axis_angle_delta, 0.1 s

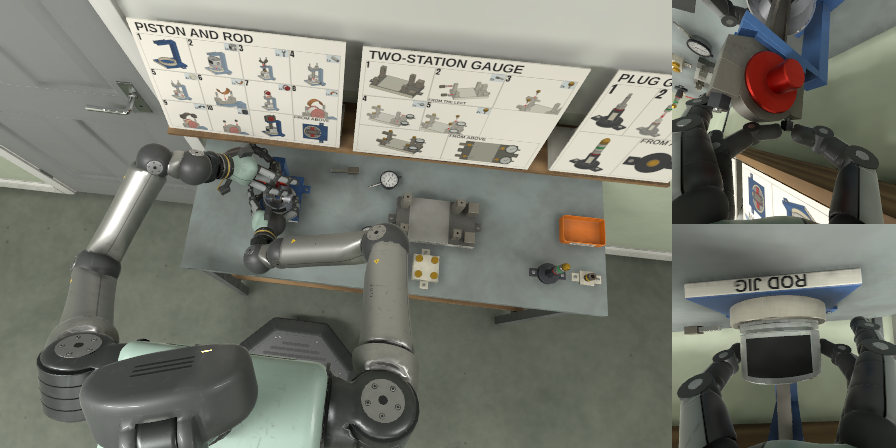R 561 60 56, 87 0 -50, 0 100 0, 77, tips 0 -52 145, 23 78 145, 0 43 145, -23 77 145. L 599 53 219, 41 -61 -68, 79 61 -8, 9, tips 0 17 129, 23 -78 145, 0 -10 131, -23 -79 144. Base. Camera 156 -157 1307, 27 3 -96, 12 -99 0

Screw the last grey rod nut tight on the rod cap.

right position: 0.0 0.0 0.0; gripper: 6.2; thumb: 0.0 1.5 0.0; index: 0.0 0.1 0.0; middle: 0.0 -2.0 -0.3; ring: 0.0 0.1 0.0
left position: 0.1 -0.1 0.0; rotation: -0.13 0.12 0.98 0.1; gripper: 1.2; thumb: 0.0 0.3 0.0; index: 0.0 0.0 0.0; middle: 0.0 -0.2 0.0; ring: 0.0 0.0 0.0
base: 0.0 0.0 0.0
